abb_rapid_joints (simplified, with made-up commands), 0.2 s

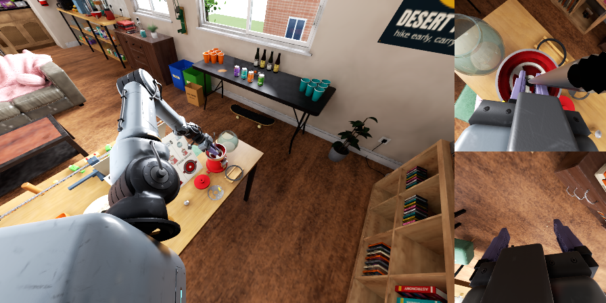R joints 31 -1 -2 69 2 -100 0, 601 -233 128, 0 0 -100, 0 -100 0, 94. L joints 45 105 -119 86 21 26 79, 213 690 131, 59 -13 -80, -22 -98 0, 21. Torso joints 537. Base. Head 80 50. Camera 173 76 866, 11 63 -77, 98 -18 0
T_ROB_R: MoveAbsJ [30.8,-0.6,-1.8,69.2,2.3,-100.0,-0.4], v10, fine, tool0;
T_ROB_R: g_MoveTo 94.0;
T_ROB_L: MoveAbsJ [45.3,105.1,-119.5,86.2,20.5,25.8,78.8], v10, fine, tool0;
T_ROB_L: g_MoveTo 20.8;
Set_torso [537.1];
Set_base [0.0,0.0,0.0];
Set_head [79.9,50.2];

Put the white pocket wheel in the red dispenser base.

T_ROB_L: MoveAbsJ [45.3,105.0,-119.6,86.2,20.6,25.7,78.9], v10, fine, tool0;
T_ROB_L: g_MoveTo 33.8;
